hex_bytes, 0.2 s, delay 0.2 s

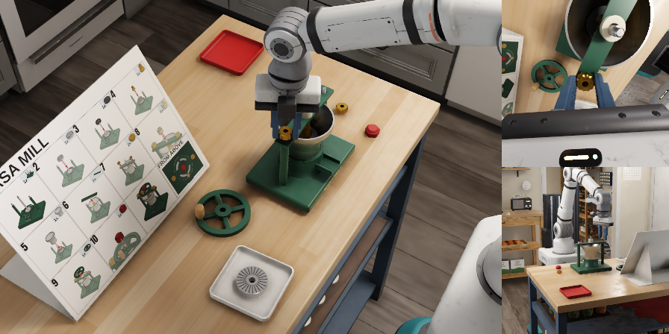R 60 937 867, 0 100 -1, 100 0 -7, 26. Base. Camera 1116, 0 77 64, 100 0 0

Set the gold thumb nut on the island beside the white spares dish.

8037FB7F98047EF2F5DFE800800800
